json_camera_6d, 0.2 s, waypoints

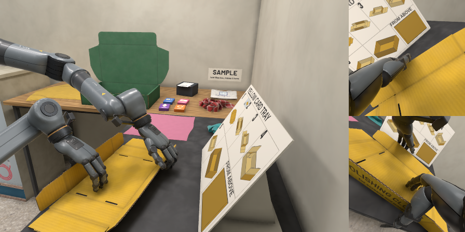R -260 183 706, -3 93 36, 94 14 -30, 90, tips 16 -6 123, 28 100 125, 6 101 125, -17 101 121. L -66 162 763, -11 95 29, -94 -19 27, 0, tips 67 -95 79, 27 -81 105, 6 -85 111, -16 -79 105. Base. Camera 444, 1 -93 -35
{"right": {"position": [-0.260, 0.183, 0.706], "rotation": [0.328, -0.328, 0.886, 0.944, 0.144, -0.297], "gripper": 0.090, "thumb": [0.016, -0.006, 0.123], "index": [0.028, 0.100, 0.125], "middle": [0.006, 0.101, 0.125], "ring": [-0.017, 0.101, 0.121]}, "left": {"position": [-0.066, 0.162, 0.763], "rotation": [-0.314, 0.247, -0.917, -0.943, -0.194, 0.271], "gripper": 0.000, "thumb": [0.067, -0.095, 0.079], "index": [0.027, -0.081, 0.105], "middle": [0.006, -0.085, 0.111], "ring": [-0.016, -0.079, 0.105]}, "base": [0.000, 0.000, 0.000]}

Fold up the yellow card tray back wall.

{"right": {"position": [-0.259, 0.193, 0.707], "rotation": [0.327, -0.325, 0.887, 0.943, 0.174, -0.284], "gripper": 0.095, "thumb": [0.017, -0.006, 0.123], "index": [0.029, 0.100, 0.125], "middle": [0.006, 0.111, 0.124], "ring": [-0.018, 0.100, 0.121]}, "left": {"position": [-0.075, 0.151, 0.761], "rotation": [-0.327, 0.288, -0.900, -0.943, -0.166, 0.289], "gripper": 0.000, "thumb": [0.066, -0.095, 0.079], "index": [0.027, -0.076, 0.103], "middle": [0.006, -0.085, 0.111], "ring": [-0.016, -0.079, 0.105]}, "base": [0.000, 0.000, 0.000]}
